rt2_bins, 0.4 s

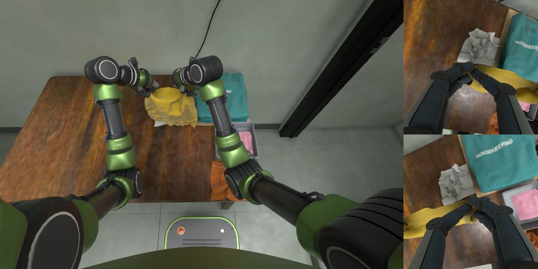R 625 57 297, 41 0 -91, -21 -97 -9, 0, tips 0 -7 145, 12 5 147, -12 3 147. L 625 213 296, 42 0 -91, 20 -97 10, 0, tips 0 9 146, 12 -4 148, -12 -4 147. Base. Head 0 60. Camera 101 1 859, 50 0 -87, 0 -100 0

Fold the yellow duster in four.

0 128 128 128 128 128 128 255 128 128 128 128 128 128 128 128 128 128 128 128 128 128 128 255 128 128 128 128 128 128 128 128 128 128 128 128 128 128
